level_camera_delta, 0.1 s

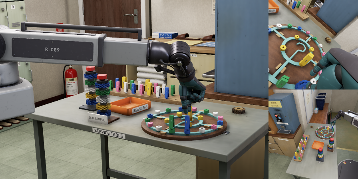R 172 435 1454, -7 100 -5, 55 8 83, 1, tips 12 33 122, 16 64 122, 7 33 71, -7 29 65, -17 31 57. Base. Camera 542, -1 24 97, 100 3 0

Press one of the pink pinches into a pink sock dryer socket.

R502476538500500500508t503495500i499505501m500501509r499500508l500500507 B500500500
